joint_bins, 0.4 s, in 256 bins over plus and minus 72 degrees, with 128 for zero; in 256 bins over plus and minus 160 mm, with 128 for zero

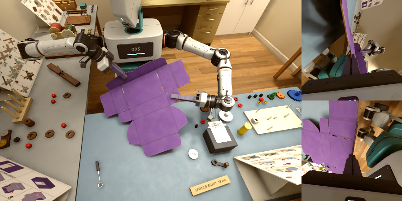R joints 120 60 -86 131 -47 70 -19, 280 -80 202, -3 55 -83, -100 -7 0, 2. L joints 87 53 -94 72 -11 95 18, 427 165 156, -44 -88 -18, 34 -34 88, 2. Torso joints 231. Base. Camera 879 -29 771, -58 10 -81, 15 99 1

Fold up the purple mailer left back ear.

123 117 121 120 119 131 127 1 144 112 127 119 95 131 116 1 128 128 128 128
